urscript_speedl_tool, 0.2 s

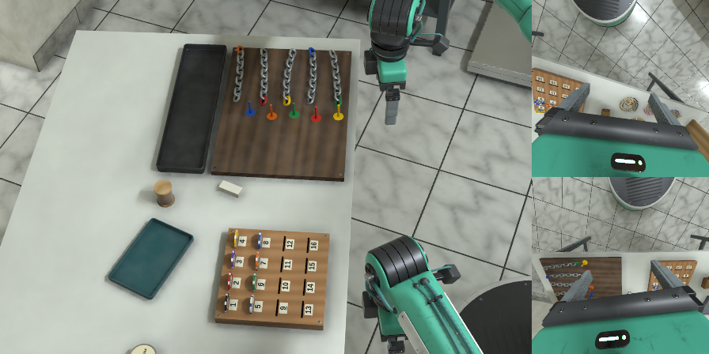R 168 1196 1102, 0 100 0, 6 0 -100, 110. L 133 1257 630, 0 100 0, 6 0 -100, 110. Camera 1476, -4 79 61, 100 6 0

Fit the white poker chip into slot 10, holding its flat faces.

speedl(in_tool([-0.002, 0.002, -0.001, 0.00, 0.00, 0.00]), a=5) # right
rq_move(19) # right
speedl(in_tool([0.002, -0.002, -0.001, 0.00, 0.00, 0.00]), a=5) # left
rq_move(0) # left
